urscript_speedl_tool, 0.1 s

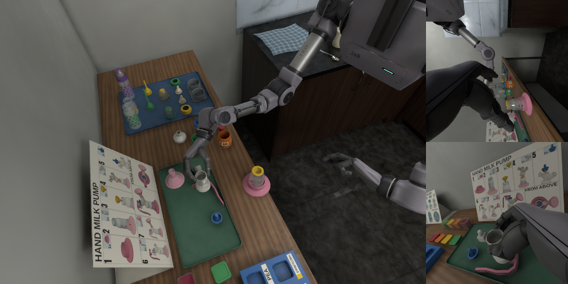R -100 793 456, 27 57 -77, -94 0 -34, 34, tips 15 22 124, 23 70 125, 5 71 125, -12 65 122, -32 66 110. L 340 750 408, -83 56 9, 4 22 -98, 96, tips 15 12 123, 26 -106 124, 5 -106 125, -11 -40 66, -27 -38 59. Base. Camera 1733, -6 79 61, 100 7 0

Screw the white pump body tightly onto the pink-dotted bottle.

speedl(in_tool([0.000, 0.000, 0.000, 0.00, 0.00, 0.00]), a=5) # right
rq_move(205) # right
set_thumb([0.011, 0.001, 0.000]) # right
set_index([0.000, 0.000, 0.000]) # right
set_middle([0.000, 0.000, 0.000]) # right
set_ring([0.002, -0.014, -0.008]) # right
set_little([-0.009, -0.004, -0.007]) # right
speedl(in_tool([0.000, 0.000, 0.000, 0.00, 0.00, 0.00]), a=5) # left
rq_move(0) # left
set_thumb([0.000, 0.000, 0.000]) # left
set_index([0.000, 0.000, 0.000]) # left
set_middle([0.000, 0.000, 0.000]) # left
set_ring([0.000, 0.000, 0.000]) # left
set_little([0.000, 0.000, 0.000]) # left
set_base([0.000, 0.000, 0.00])
